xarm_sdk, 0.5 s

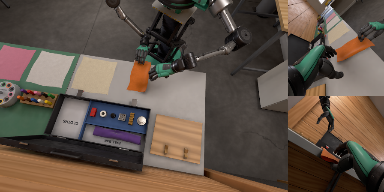R 442 71 800, 78 43 -46, 40 22 89, 37, tips 15 23 124, 21 74 125, 4 75 125, -12 73 122, -28 76 110. L 519 251 936, 6 -7 -100, -54 84 -9, 70, tips 14 -5 124, 21 -89 126, 4 -89 125, -12 -90 122, -27 -89 109. Base. Camera 899 424 1687, -28 -20 -94, -62 79 1
right.set_servo_cartesian([441.6, 71.0, 799.5, 117.2, 0.1, 118.7])
right.set_gripper_position(325)
right.move_thumb(15.2, 22.8, 123.7)
right.move_index(21.0, 73.7, 125.0)
right.move_middle(4.2, 75.3, 125.0)
right.move_ring(-12.4, 73.2, 121.6)
right.move_little(-27.7, 76.1, 109.6)
left.set_servo_cartesian([518.5, 250.7, 935.7, -174.8, 0.6, -147.4])
left.set_gripper_position(616)
left.move_thumb(14.5, -4.6, 124.3)
left.move_index(21.1, -89.2, 125.6)
left.move_middle(3.8, -89.2, 125.2)
left.move_ring(-12.3, -89.8, 121.6)
left.move_little(-27.3, -88.8, 109.3)
base.move(0.0, 0.0, 0.0)

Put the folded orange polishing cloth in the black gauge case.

right.set_servo_cartesian([433.6, 67.1, 803.6, 117.2, 0.0, 118.7])
right.set_gripper_position(236)
right.move_thumb(15.1, 26.9, 124.9)
right.move_index(21.0, 66.4, 125.3)
right.move_middle(4.2, 68.3, 125.3)
right.move_ring(-12.3, 66.8, 121.6)
right.move_little(-27.8, 68.6, 109.6)
left.set_servo_cartesian([518.4, 250.7, 935.0, -174.8, 0.6, -147.4])
left.set_gripper_position(619)
left.move_thumb(14.5, -4.4, 124.3)
left.move_index(21.0, -88.8, 125.5)
left.move_middle(3.8, -88.9, 125.2)
left.move_ring(-12.2, -89.5, 121.6)
left.move_little(-27.8, -90.8, 108.8)
base.move(0.2, -0.1, 0.0)
